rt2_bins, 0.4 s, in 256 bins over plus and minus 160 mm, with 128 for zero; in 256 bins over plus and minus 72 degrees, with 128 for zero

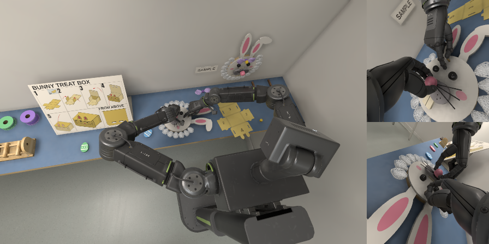R 480 79 23, 0 4 -100, 6 100 4, 0, tips 28 66 79, 24 92 102, 5 34 54, -9 31 49, -19 31 46. L 473 185 57, -1 0 -100, -85 52 1, 19, tips 14 -22 104, 20 -54 105, 5 -54 105, -9 -35 48, -18 -34 43. Base. Camera 20 296 1019, 39 -14 -91, -20 -98 7

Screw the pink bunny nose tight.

0 128 128 128 128 128 128 255 128 128 128 128 128 128 128 128 128 128 128 128 128 128 128 128 128 128 128 128 127 255 127 128 128 128 128 128 128 128 128 128 128 128 128 128 128 128 128 128
